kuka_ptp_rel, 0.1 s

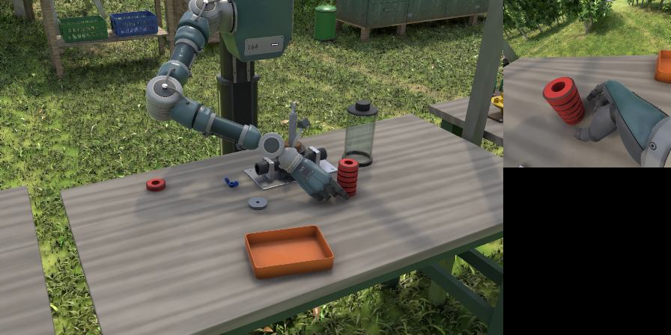R joints 56 37 -89 91 -147 18 -88, 563 47 20, -6 72 -69, 100 8 0, 45, tips 15 6 124, 15 88 125, 6 43 73, -10 41 64, -21 39 57. Torso joints 674. Base. Camera 1605 -614 738, -82 32 -47, 37 93 -1

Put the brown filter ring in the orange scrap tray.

PTP_REL {A1 2.12, A2 2.32, A3 -1.79, A4 2.41, A5 1.79, A6 0.23, A7 -1.01}
GRIP(44.4)
